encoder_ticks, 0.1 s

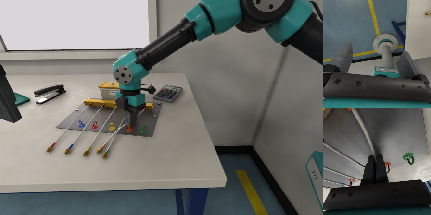R joints -13 58 71 -15 54 123, 763 -92 886, 2 14 -99, -98 19 1, 3. L joints -7 33 72 -20 78 12, 684 310 1146, 0 0 -100, 0 -100 0, 94. Camera 460 339 1243, 33 -79 -51, -92 -38 -1
1895,2707,2854,1882,2662,3451,3,1966,2419,2870,1817,2941,2182,94

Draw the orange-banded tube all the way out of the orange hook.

1912,2688,2857,1985,2630,3360,0,1966,2419,2870,1817,2941,2182,94
